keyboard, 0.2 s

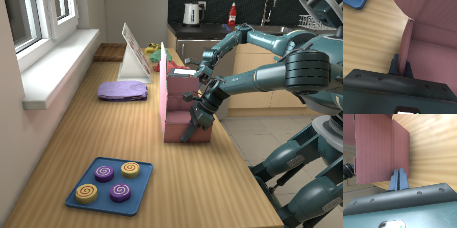R 106 414 1052, -40 65 -64, -30 57 76, 3. L 62 464 784, -51 86 -5, -9 0 100, 9. Base. Camera 488, 2 43 90, 100 -4 0

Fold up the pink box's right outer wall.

R> a13 r9 k4 q3 l4 z37 L> x9
